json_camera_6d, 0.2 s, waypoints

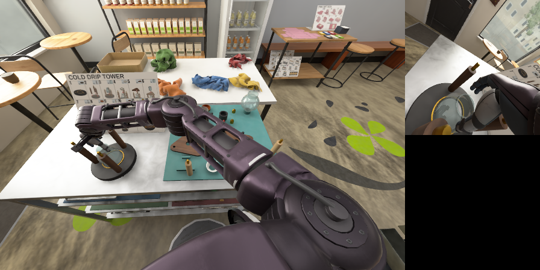R -409 46 539, 0 63 78, -92 -30 24, 65, tips 12 0 105, 20 77 105, 5 78 106, -9 34 51, -18 33 46. Base. Head -28 52. Camera 1398, 0 -62 -78
{"arm": {"position": [-0.409, 0.046, 0.539], "rotation": [-0.386, 0.721, -0.576, -0.922, -0.300, 0.244], "gripper": 0.065, "thumb": [0.012, 0.000, 0.105], "index": [0.020, 0.077, 0.105], "middle": [0.005, 0.078, 0.106], "ring": [-0.009, 0.034, 0.051], "little": [-0.018, 0.033, 0.046]}, "base": [0.000, 0.000, 0.000], "head": [-0.481, 0.900]}

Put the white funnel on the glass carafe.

{"arm": {"position": [-0.400, 0.028, 0.515], "rotation": [-0.370, 0.726, -0.580, -0.929, -0.287, 0.234], "gripper": 0.071, "thumb": [0.012, -0.003, 0.105], "index": [0.020, 0.081, 0.105], "middle": [0.005, 0.082, 0.105], "ring": [-0.009, 0.034, 0.054], "little": [-0.018, 0.033, 0.047]}, "base": [0.000, 0.000, 0.000], "head": [-0.481, 0.900]}
